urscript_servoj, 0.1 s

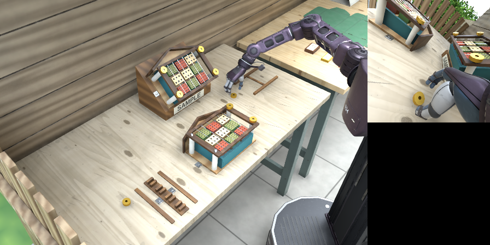R joints 95 81 -123 85 124 -32 -49, 454 -426 45, 0 0 -100, 88 48 0, 51, tips 13 7 105, 20 71 105, 5 71 105, -8 34 56, -18 33 50. Torso joints 665. Base. Camera 718 924 1076, -1 -74 -67, -100 2 0
servoj([1.6542, 1.4149, -2.1483, 1.4779, 2.1718, -0.5516, -0.8472])
rq_move(95)
set_thumb([0.013, 0.007, 0.105])
set_index([0.020, 0.071, 0.105])
set_middle([0.005, 0.071, 0.105])
set_ring([-0.008, 0.034, 0.056])
set_little([-0.018, 0.033, 0.050])
set_torso([0.665])
set_base([0.000, 0.000, 0.0000])

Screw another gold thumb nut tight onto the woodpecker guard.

servoj([1.5894, 1.3889, -2.1380, 1.4460, 2.2411, -0.5120, -0.9152])
rq_move(126)
set_thumb([0.013, 0.012, 0.105])
set_index([0.020, 0.066, 0.105])
set_middle([0.005, 0.066, 0.105])
set_base([0.000, 0.000, -0.0001])
